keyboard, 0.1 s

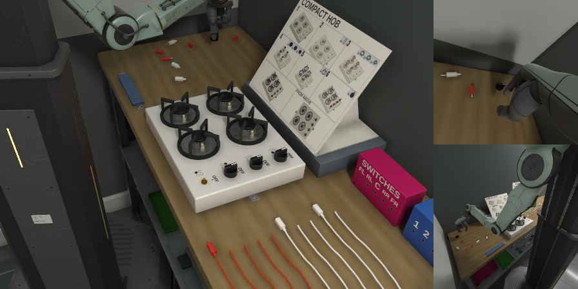R -1 675 1419, -3 100 1, 16 0 99, 18, tips 19 30 148, 20 82 150, 8 52 90, -13 48 79. Base. Camera 1559, 0 64 77, 100 -1 0

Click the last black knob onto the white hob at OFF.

> f2 w11 q4
